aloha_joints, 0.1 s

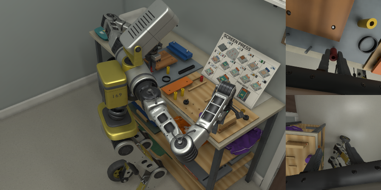R joints 98 91 -74 121 -77 111 90, 299 -389 1056, 0 0 -100, -83 -56 0, 60. L joints 61 92 -79 134 -102 76 -118, 276 345 868, 0 0 -100, 33 -94 0, 19. Torso joints 396. Base. Camera -311 -1139 2051, 25 71 -66, 94 -34 -1
[1.059, 1.612, -1.377, 2.335, -1.786, 1.328, -2.052, 0.17, 1.714, 1.580, -1.284, 2.120, -1.336, 1.938, 1.564, 0.54, 0.396, 0.000, 0.000, 0.000]

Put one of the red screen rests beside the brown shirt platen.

[1.048, 1.605, -1.385, 2.329, -1.800, 1.315, -2.048, 0.12, 1.714, 1.580, -1.284, 2.120, -1.336, 1.938, 1.564, 0.54, 0.396, 0.000, 0.000, 0.000]
